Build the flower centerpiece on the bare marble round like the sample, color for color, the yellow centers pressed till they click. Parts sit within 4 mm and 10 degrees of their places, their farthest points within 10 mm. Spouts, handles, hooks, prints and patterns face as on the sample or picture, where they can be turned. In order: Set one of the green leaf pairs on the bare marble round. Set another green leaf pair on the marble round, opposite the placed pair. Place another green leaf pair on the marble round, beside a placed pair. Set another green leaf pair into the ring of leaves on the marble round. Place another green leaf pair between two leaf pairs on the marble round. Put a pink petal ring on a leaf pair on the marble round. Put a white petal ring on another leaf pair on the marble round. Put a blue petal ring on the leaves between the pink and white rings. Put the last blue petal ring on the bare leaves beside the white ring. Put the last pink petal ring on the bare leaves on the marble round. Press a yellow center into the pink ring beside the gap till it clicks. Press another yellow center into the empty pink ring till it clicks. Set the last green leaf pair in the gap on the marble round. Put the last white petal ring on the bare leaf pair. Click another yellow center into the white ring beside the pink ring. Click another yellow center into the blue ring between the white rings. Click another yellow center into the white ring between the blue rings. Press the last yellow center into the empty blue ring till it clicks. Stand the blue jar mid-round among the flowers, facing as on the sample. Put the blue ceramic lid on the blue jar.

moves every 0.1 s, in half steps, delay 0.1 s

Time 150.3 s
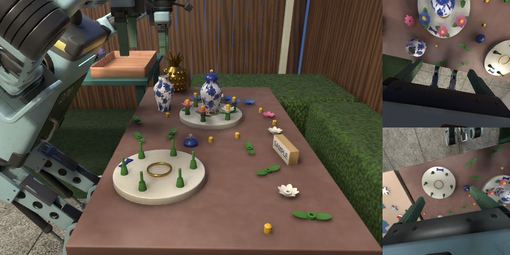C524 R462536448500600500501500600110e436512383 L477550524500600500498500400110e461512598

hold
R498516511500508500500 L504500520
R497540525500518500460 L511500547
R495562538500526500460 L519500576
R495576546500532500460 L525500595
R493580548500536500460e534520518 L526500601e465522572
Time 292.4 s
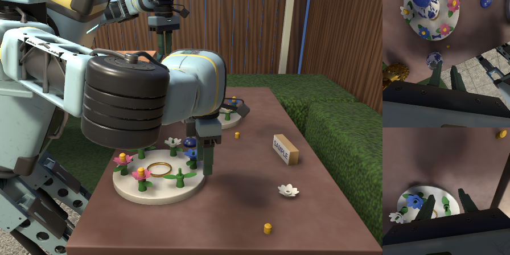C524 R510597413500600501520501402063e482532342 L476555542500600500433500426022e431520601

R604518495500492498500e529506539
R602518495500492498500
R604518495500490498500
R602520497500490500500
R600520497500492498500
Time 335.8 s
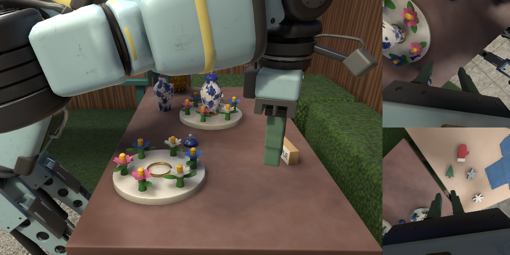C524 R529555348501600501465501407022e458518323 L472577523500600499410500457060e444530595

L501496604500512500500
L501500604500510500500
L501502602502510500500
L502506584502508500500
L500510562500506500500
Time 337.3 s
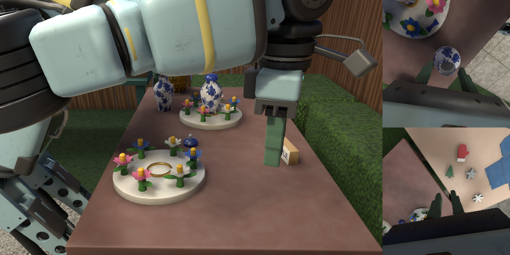C524 R529555348501600501464501407022e458518323 L473582559500600500405500469060e410526605

L500508500
hold
L500500500500500500472
hold
hold
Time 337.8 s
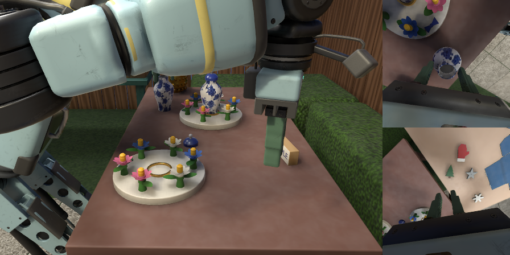C524 R529555348501600501465501407022e458518323 L473585559500600499405500469051e410526605

hold
hold
hold
L500486500
L500470494500498500490
L503456472500490500500
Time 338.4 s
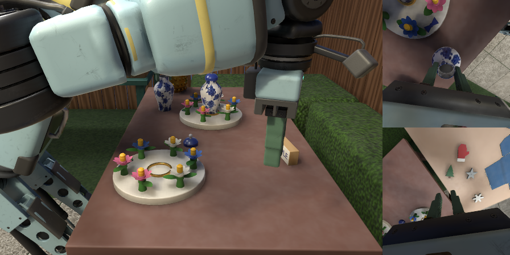C524 R529555348501600501465501407022e458518323 L473584559500600499405500469039e410526605

L505450444500480500500
L506450418500470500500e570500492
L507456402500464500500e592498482
L507462396500462500500e605498475
L507464394498462500500
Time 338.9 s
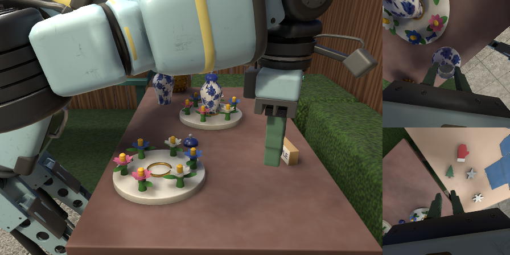C524 R529555348501600501464501407022e458518323 L473572543501600500413501451038e425526603

L505466396498462500500
L505468396500462500500
L507474394500460500500
L507476392498460500500
L505480392498462500500e592476414
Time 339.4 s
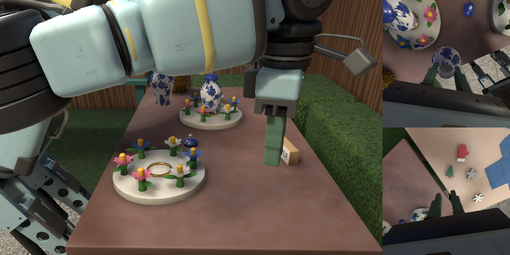C524 R529555348501600501464501407022e458518323 L475563515501600500436501423038e456524588

L505482390498462500500e584470406
L505486390500460500500
L505490392500460502500
L505492392498462500500
L505496390498462500500
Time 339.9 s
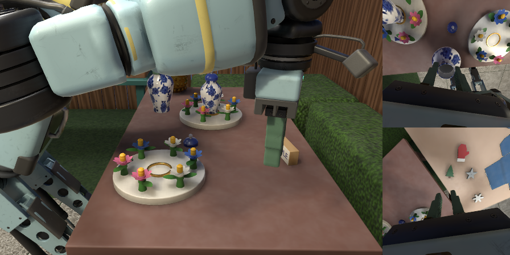C524 R529555348501600501464501407022e458518323 L476559486500600501467500406038e478518562

L505500392498462500500
L507504392500462500500
L507508392500462498500
L505510392498462498500e513490400
L505514394498462500500e505492400
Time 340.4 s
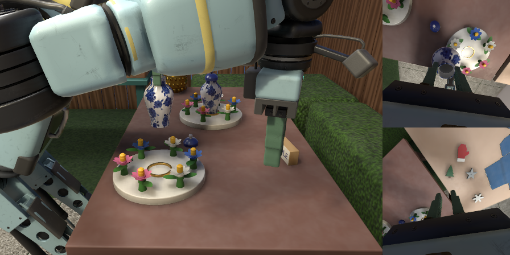C524 R529555348501600501464501407022e458518323 L478559457500600501502501400038e487515533

L505518398498462500500e499498402
L504536414500464500500
L504558432500466500500
L505564462498474498500
L502556486498484498500
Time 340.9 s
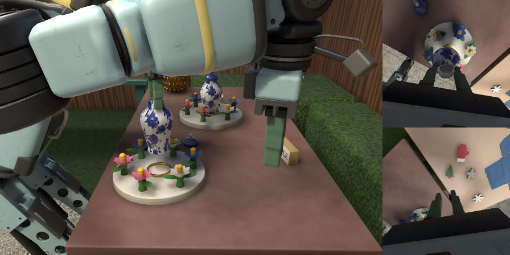C524 R529555348501600501464501407022e458518323 L478568432499600501535501406038e487516509

L502532500498492500500
hold
hold
hold
L500500502
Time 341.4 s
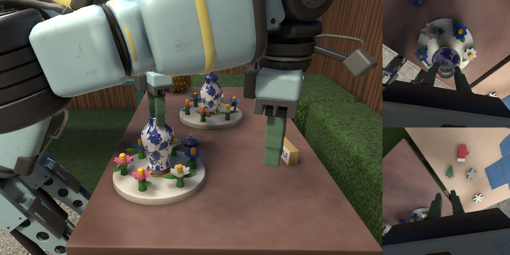C524 R529555348501600501465501407022e458518323 L479575430500600499543499410038e487521507

L500502502502500500500
L498506500
L498508500
L500510500
L500512500
L500512500
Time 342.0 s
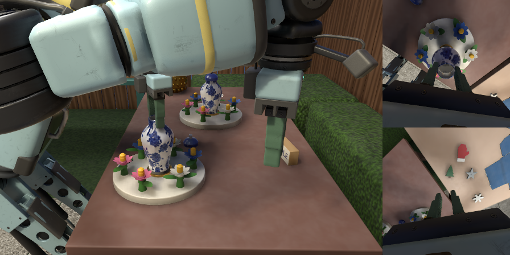C524 R529555348501600501464501407022e458518323 L479577430500600500543500410038e487522507

L500510500
L500508500
hold
hold
L500500500500500500514
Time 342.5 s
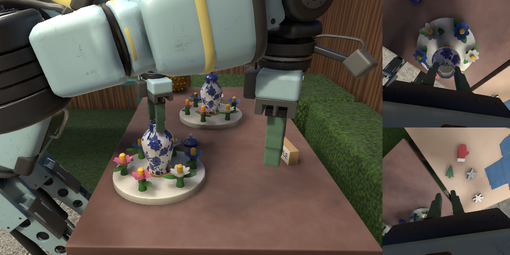C524 R529555348501600501464501407022e458518323 L479580430500600500543500410038e487523507

hold
hold
hold
L500494500
L500474500
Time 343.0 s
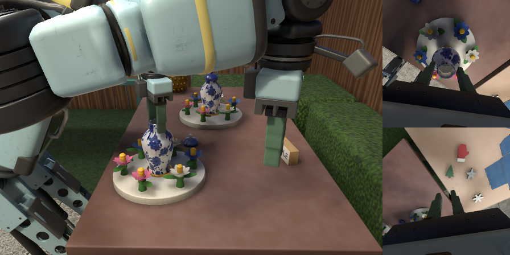C524 R529555348501600501464501407022e458518323 L479579430500600500543500410052e487523507

L502458504
L513460526e503472526
L525474553500500500474
L534494575
L540512587
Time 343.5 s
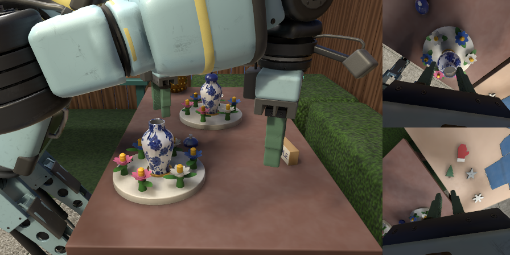C524 R529555348501600501464501407022e458518323 L482571438500600500543500410042e488518513

L540526593
L538534591
L536540587
L536548583e486520578
L534558577
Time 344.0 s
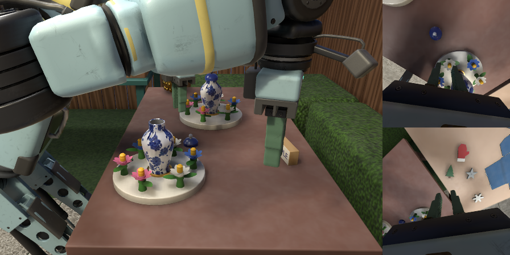C524 R529555348501600501464501407022e458518323 L492580462500600500543500410026e487523537

L532568571
L526574559
L519576548
L509566528
L504550512
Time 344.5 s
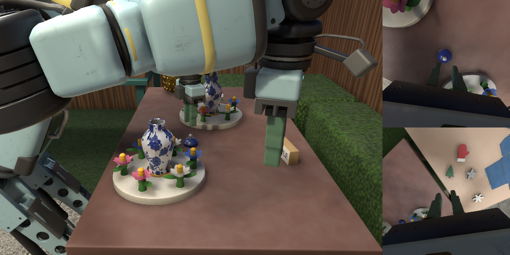C524 R529555348501600501464501407022e458518323 L499598478500600500543500410026e482532552

L500526502e498508500
L500508500
hold
hold
L500512500
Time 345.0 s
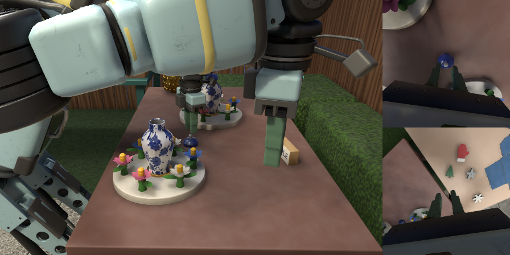C524 R529555348501600501464501407022e458518323 L500603479500600500543500410026e482535552

L498526500
L498530500
L500522500
L500512500
hold
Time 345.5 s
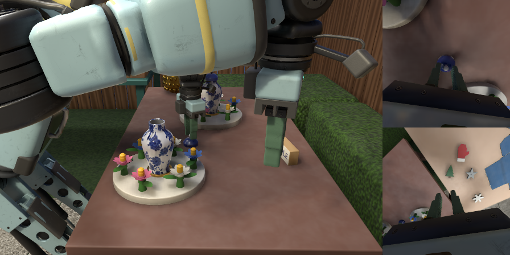C524 R529555348501600501465501407022e458518323 L500609479500600500543500410026e481538552

hold
L500500500500500500482
hold
hold
hold
hold
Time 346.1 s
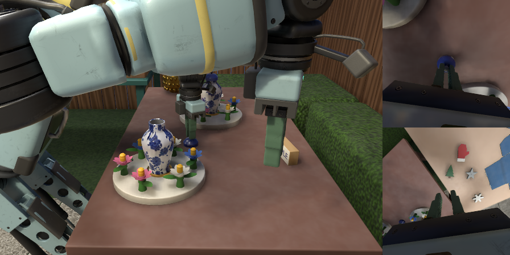C524 R529555348501600501464501407022e458518323 L500609479500600500543500410011e481539552

hold
L500486500
L500466500
L498436496e506462502
L494414488e508450498
L487406470e512450482
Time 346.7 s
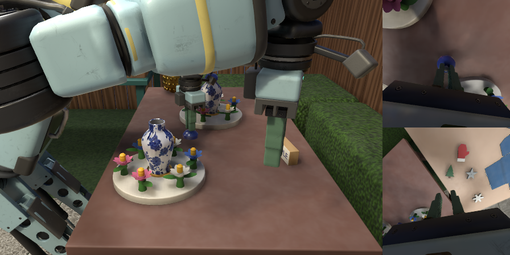C524 R529555348501600501464501407022e458518323 L499599478500600500543500410011e482535552

L479410451e517454462
L476418437e519458448
L474424429e520460436
L470432423e516464430
L464438417e512464422
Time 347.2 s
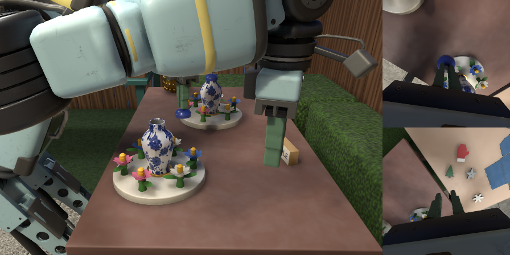C524 R529555348500600501464501407022e458518323 L493577463500600500543500410011e486522542

L462446413
L460460409
L460470407
L460482409
L468500429
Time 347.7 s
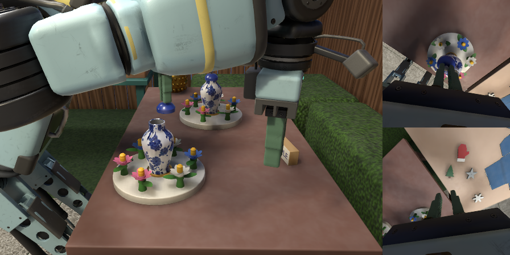C524 R529555348501600501464501407022e458518323 L482566439500600500543500410011e488515518

L479512451
L491512478
hold
R500500500 L500500500
hold
hold
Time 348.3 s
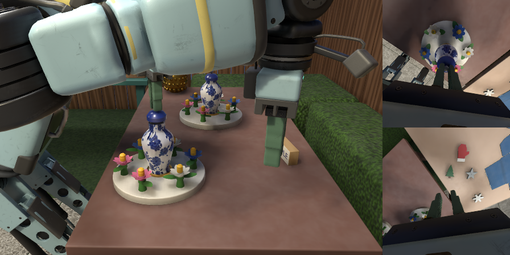C524 R529555348501600501465501407022e458518323 L479567431500600500543500410011e487516507

L502502500
L502504500
L500508500
L500510500
L500510500
L500510500
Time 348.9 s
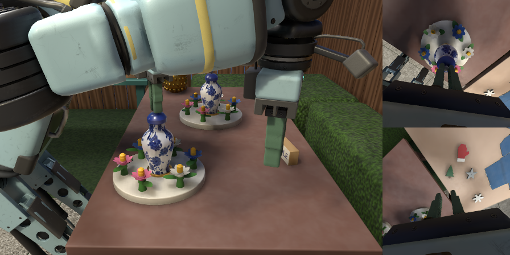C524 R529555348501600501464501407022e458518323 L479569431500600500543500410011e487517507

L500512500e500498498
L500510500
L500506500
hold
hold
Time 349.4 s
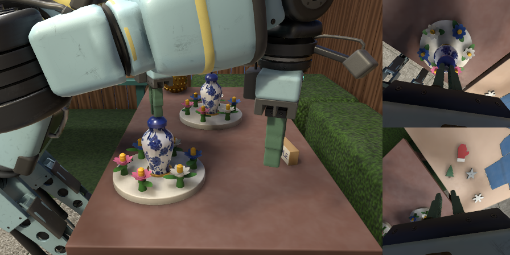C524 R529555348501600501464501407022e458518323 L479571430500600500543500410011e487517507

L500502500500500500514
hold
hold
hold
hold
L500488500
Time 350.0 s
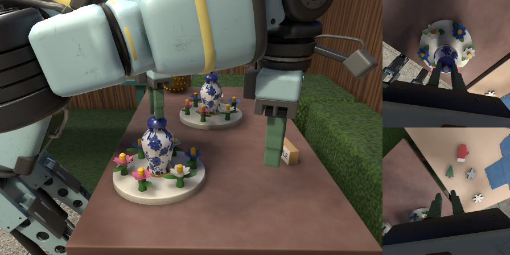C524 R529555348501600501464501407022e458518323 L479571430500600500543500410025e487517507

L500470500
L500444500
L500420500500500500530
L504410502
L510408508
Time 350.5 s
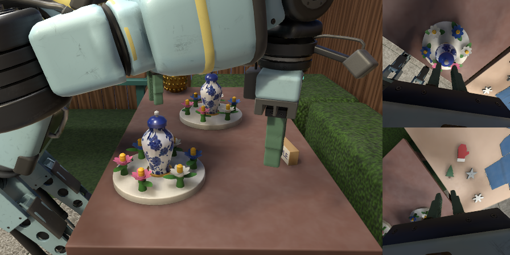C524 R529555348501600501464501407022e458518323 L479558431500600500543500410033e486509507

L512422512
L512444512e492458508
L508468508e492462508
hold
L500498500
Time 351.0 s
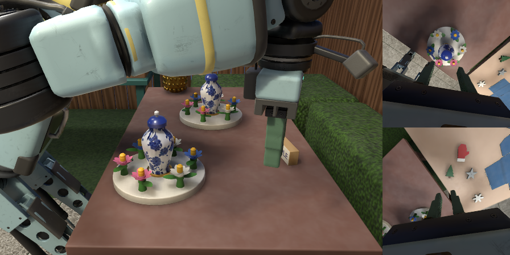C524 R529555348501600501465501407022e458518323 L481542433500600500543500410055e484500509

hold
hold
hold
hold
hold
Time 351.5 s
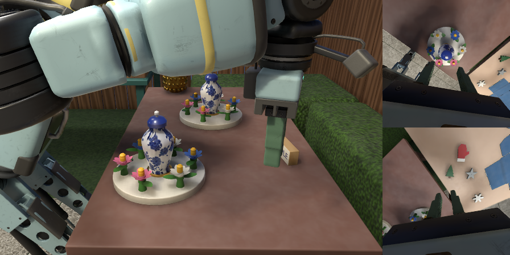C524 R529555348501600501465501407022e458518323 L481542433500600500543500410055e484500509

hold
hold
hold
hold
hold
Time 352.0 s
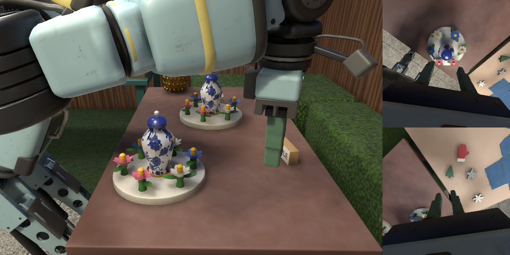C524 R529555348501600501464501407022e458518323 L481542433500600500543500409055e484500509

done
